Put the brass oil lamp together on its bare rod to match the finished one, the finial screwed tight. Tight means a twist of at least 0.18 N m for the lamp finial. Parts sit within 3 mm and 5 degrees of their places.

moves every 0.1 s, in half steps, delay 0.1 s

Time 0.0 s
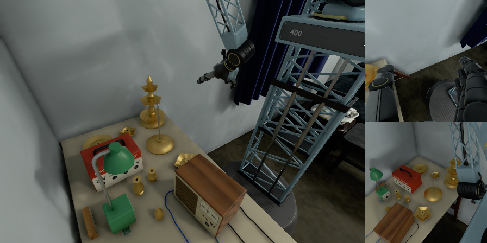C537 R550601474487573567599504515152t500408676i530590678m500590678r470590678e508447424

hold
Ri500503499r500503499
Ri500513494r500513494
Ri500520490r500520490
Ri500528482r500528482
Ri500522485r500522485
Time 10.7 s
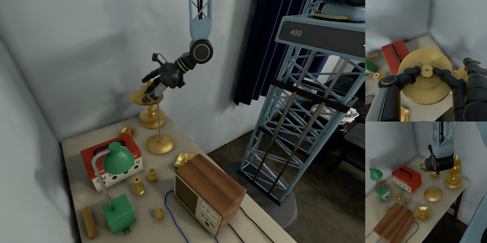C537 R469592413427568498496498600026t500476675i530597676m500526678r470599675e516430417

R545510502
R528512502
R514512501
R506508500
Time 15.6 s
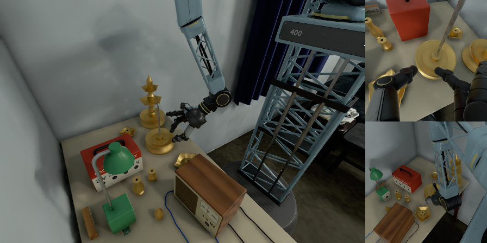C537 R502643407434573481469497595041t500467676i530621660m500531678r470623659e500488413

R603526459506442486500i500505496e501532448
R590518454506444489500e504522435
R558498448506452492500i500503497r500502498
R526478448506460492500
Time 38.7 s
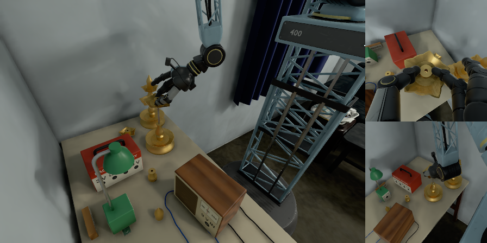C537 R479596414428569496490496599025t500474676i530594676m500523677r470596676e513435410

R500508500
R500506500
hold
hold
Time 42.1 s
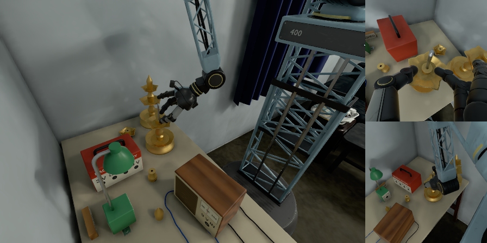C537 R486616412428569496490495599040t500467676i530617663m500531678r470618662e505456407

R515502414501524486500
R500512401502534482500r500502498
R491520400500538479500i500501500
R486524403498538477500
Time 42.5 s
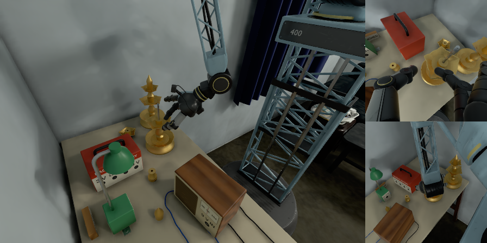C537 R488617394436576509508495600041t500467676i530624657m500531678r470624657e509451388

R481524410498536477500
R478526415498534480500
R477528427497530481500
R474530435495528483500
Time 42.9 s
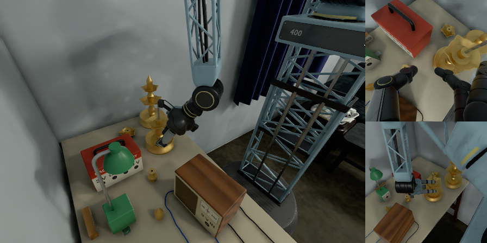C537 R484623377451584522533494594041t500467676i530624658m500531678r470624657e515450372

R472532442494528484500
R469546444494526487500
R466558450494524487500e488558487
R473562467496516490500e480562505
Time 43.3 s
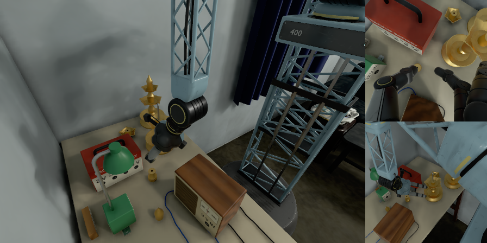C537 R479631365465590527550494586041t500467676i530624658m500531678r470624657e515458364

R484550488e483552508
R496530498
R500512500499500501500
R500504500
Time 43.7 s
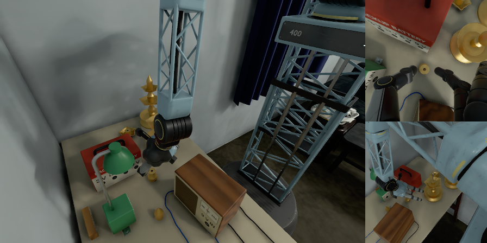C537 R476640361469591527554493584041t500467676i530624658m500531678r470624657e513465365

hold
hold
R500500500
hold
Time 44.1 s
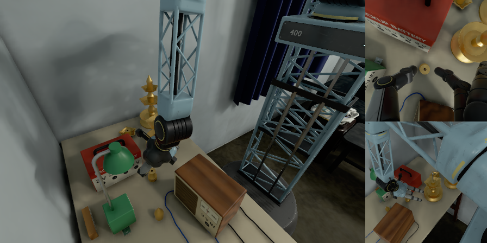C537 R476641361469591527554494584041t500467676i530624658m500531678r470624657e513466365

hold
R500522500
R499542499
R499552499
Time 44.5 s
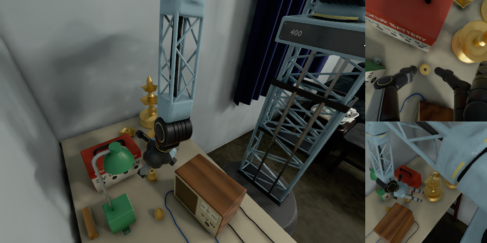C537 R475645361469591527554493584041t500467676i530624658m500531678r470624657e512470365

R499546499t500502500m500498500
R501534501t500505500m500495500
R500522500
R500512500t500505500m500495500
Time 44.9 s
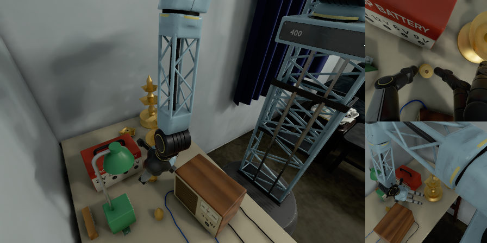C537 R475653361469591527554493584034t500470676i530624658m500528678r470624657e511477364

Rt500505500m500495500
Rt500505500m500495500
Rt500505500m500495500
Rt500505500m500495500
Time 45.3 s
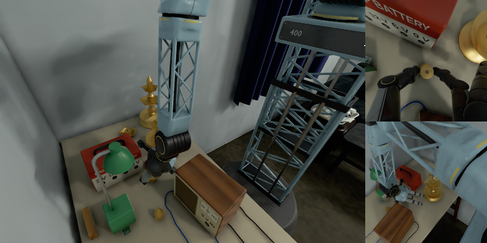C537 R475653361469591527554494584023t500476676i530624658m500522678r470624657e511478364

Rt500505500m500495500
Rt500501500m500499500
Rt500504498i500499500m500493497r500498502
Rt500508496i500496503m500486494r500496504
Rt500511495i500492506m500481492r500493506
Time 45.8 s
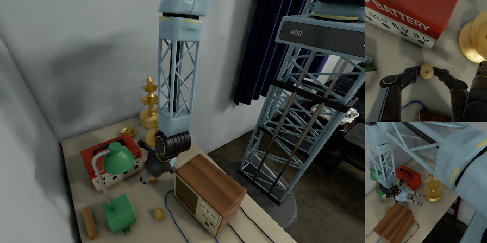C537 R475653361469591527554494584020t500478676i530622660m500521678r470624657e511478364

R501496499i500493506r500492506
R501482499i500495504m500483494r500492506
R501460499t500510497i500497502r500492506
R504430502500494500500i500497502r500492505
